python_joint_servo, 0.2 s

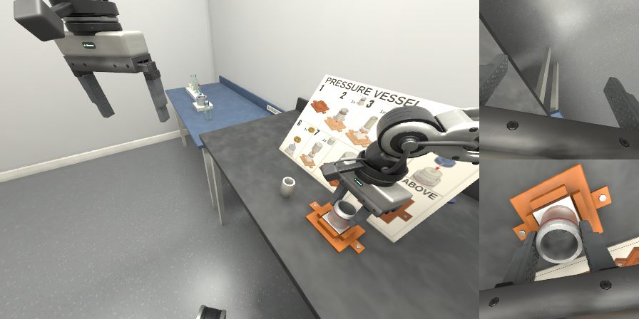R joints 114 51 -117 123 -81 76 -49, 364 -193 67, 0 0 -100, 90 44 0, 45. L joints 143 54 -117 104 123 -100 46, 380 260 267, 0 0 -100, 0 100 0, 110. Torso joints 334. Base. Camera 124 13 396, 75 12 -65, 16 -99 0
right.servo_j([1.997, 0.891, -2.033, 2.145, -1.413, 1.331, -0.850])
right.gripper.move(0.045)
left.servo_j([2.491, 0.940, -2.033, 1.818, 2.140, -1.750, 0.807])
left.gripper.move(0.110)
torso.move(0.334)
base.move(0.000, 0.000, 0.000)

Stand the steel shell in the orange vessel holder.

right.servo_j([2.002, 0.886, -2.056, 2.146, -1.420, 1.311, -0.850])
right.gripper.move(0.034)
left.servo_j([2.491, 0.941, -2.034, 1.820, 2.140, -1.750, 0.808])
